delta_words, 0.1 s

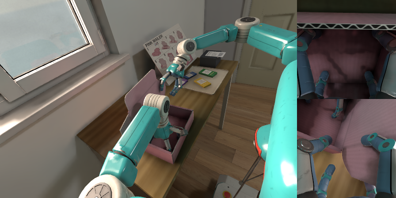R 8 397 544, -55 67 -50, -67 0 74, 66, tips 0 -40 124, 40 0 123, 0 40 123, -39 0 123. L -35 519 352, 0 100 1, 25 1 -97, 106, tips 0 60 123, 58 0 123, 0 -59 123, -61 0 123. Base. Camera 1273, -13 61 78, 98 20 0

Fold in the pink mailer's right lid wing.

R left 3 down 1 near 5 tipaway 0 open 1i500500500m500500500r500500500 L down 16 near 2 tipaway 0 close 1t500500500i502500501m500500500r501500501 B500500500
